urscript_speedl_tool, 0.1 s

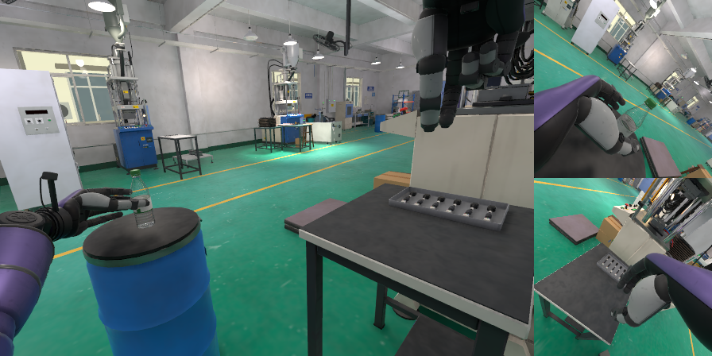R 325 27 480, 0 100 0, 67 0 74, 60, tips 26 39 218, 42 125 220, 11 125 220, -17 71 115, -37 68 104. L -500 273 809, 64 22 74, 75 1 -66, 117, tips 26 -10 218, 37 -154 219, 7 -154 219, -22 -155 212, -47 -154 191. Camera 1158, -2 27 96, 100 6 0

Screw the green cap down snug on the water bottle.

speedl(in_tool([0.000, 0.000, 0.000, 0.00, 0.00, 0.00]), a=5) # right
rq_move(164) # right
set_thumb([0.000, 0.000, 0.000]) # right
set_index([0.000, 0.000, 0.000]) # right
set_middle([0.000, 0.000, 0.000]) # right
set_ring([0.000, 0.000, 0.000]) # right
set_little([0.000, 0.000, 0.000]) # right
speedl(in_tool([0.005, -0.004, -0.150, 0.00, 0.00, 0.00]), a=5) # left
rq_move(73) # left
set_thumb([0.000, 0.000, 0.000]) # left
set_index([0.000, 0.000, 0.000]) # left
set_middle([0.000, 0.000, 0.000]) # left
set_ring([0.000, 0.000, 0.000]) # left
set_little([-0.003, -0.021, 0.000]) # left
